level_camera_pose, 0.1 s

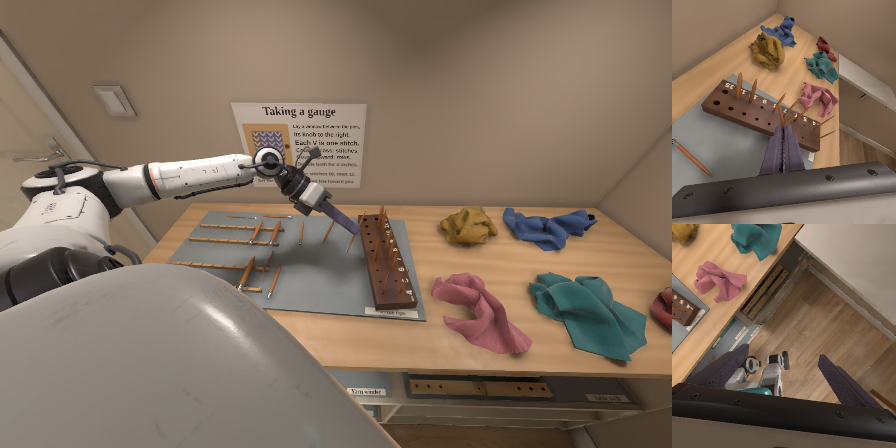R 344 214 -122, 7 99 13, 51 8 -86, 128. L 46 391 429, 74 67 -7, 35 -47 -81, 4. Base. Head 42 41. Camera 545, 0 66 75, 100 0 0
R586554219507599513551508414128 L511598357574567493535453419004 B500500500 E500500

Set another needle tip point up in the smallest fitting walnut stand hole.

L516597353580559489522455413000 E499500
